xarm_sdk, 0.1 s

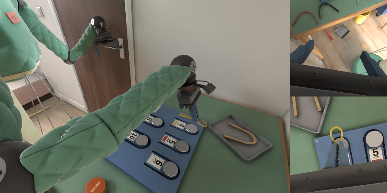R 744 -591 92, 22 -32 -92, -83 -56 0, 4. L 536 35 189, 4 -73 -68, -99 5 -12, 110. Camera 402 -900 500, 31 75 -59, 92 -39 -1
right.set_servo_cartesian([744.3, -591.2, 92.0, 179.9, -23.0, -55.8])
right.set_gripper_position(30)
left.set_servo_cartesian([536.0, 35.1, 189.5, -170.2, -46.5, -100.0])
left.set_gripper_position(850)

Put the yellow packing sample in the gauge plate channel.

right.set_servo_cartesian([744.7, -591.3, 69.9, 179.9, -23.0, -55.8])
right.set_gripper_position(17)
left.set_servo_cartesian([536.2, 34.9, 189.4, -170.2, -46.5, -100.0])
